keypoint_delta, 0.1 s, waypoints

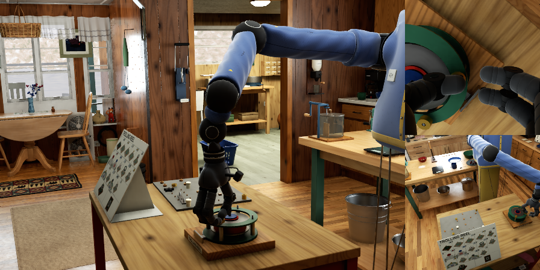R 31 454 1225, 3 100 4, -60 5 -80, 16, tips 0 -20 159, 15 18 160, -15 19 160. Base. Camera 1396, 0 17 99, 100 3 0

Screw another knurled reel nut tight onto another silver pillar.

R499494502500501496505500504t500500499i500500500m500500500 B500500500
